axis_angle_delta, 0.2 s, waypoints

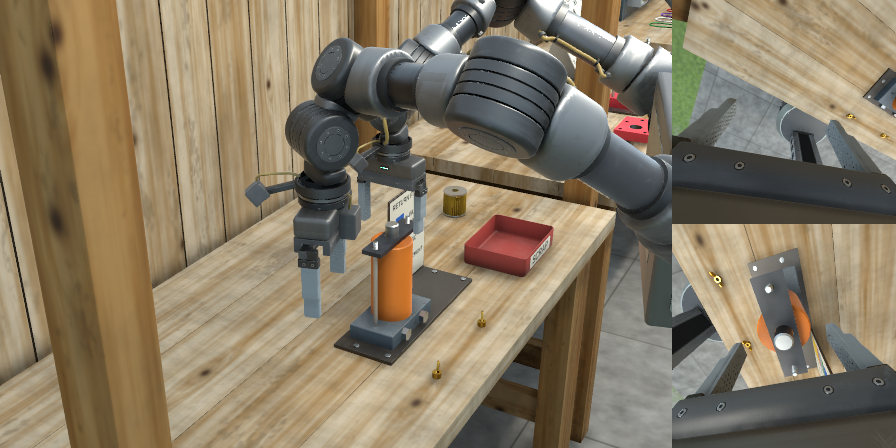R 551 -96 228, 0 1 -100, 95 -32 -1, 98. L 548 333 331, 0 0 -100, 0 -100 0, 110. Base. Camera 256 1306 905, 25 -87 -43, -96 -26 -2

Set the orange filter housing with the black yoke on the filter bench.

right position: 0.0 0.0 -4.7; rotation: -0.04 -0.18 0.98 1.1
left position: 0.0 0.0 0.0
base: 0.0 0.0 0.0
